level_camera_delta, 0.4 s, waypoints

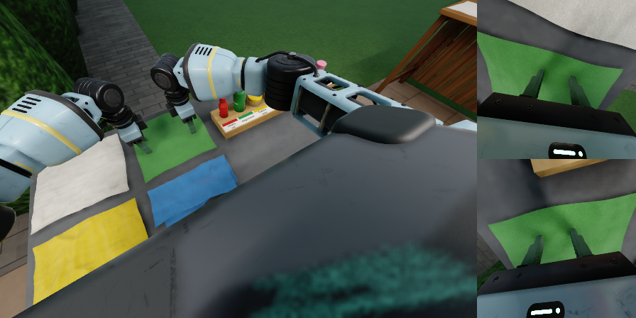R -187 466 408, -1 100 0, 54 0 -84, 51. L -329 466 319, 0 100 0, -54 0 84, 48. Base. Head -31 61. Camera 1284, 0 87 49, 100 0 0

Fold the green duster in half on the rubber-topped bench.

R500507500 L500507500 B500499500
